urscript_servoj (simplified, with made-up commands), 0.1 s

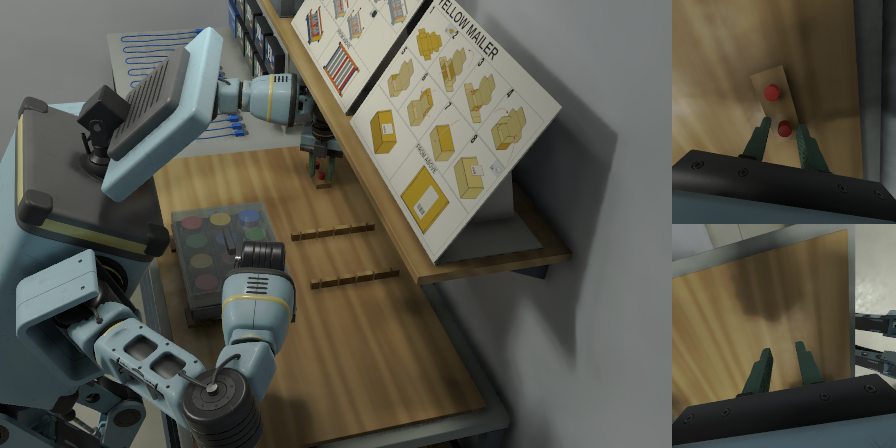R joints 141 64 -99 137 -75 90 -18, 349 -254 131, 0 0 -100, -100 0 0, 32. L joints 118 37 -93 52 92 -87 -105, 656 376 43, 0 0 -100, 87 -50 0, 36. Torso joints 386. Base. Camera 109 -1213 1208, 28 73 -62, 95 -30 8
right: servoj([2.4665, 1.1220, -1.7365, 2.3959, -1.3134, 1.5727, -0.3092])
right: rq_move(180)
left: servoj([2.0602, 0.6461, -1.6174, 0.9136, 1.5985, -1.5223, -1.8294])
left: rq_move(171)
set_torso([0.386])
set_base([0.000, 0.000, 0.0000])

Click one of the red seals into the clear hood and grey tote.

left: servoj([2.0600, 0.6456, -1.6170, 0.9126, 1.5984, -1.5231, -1.8300])
left: rq_move(254)
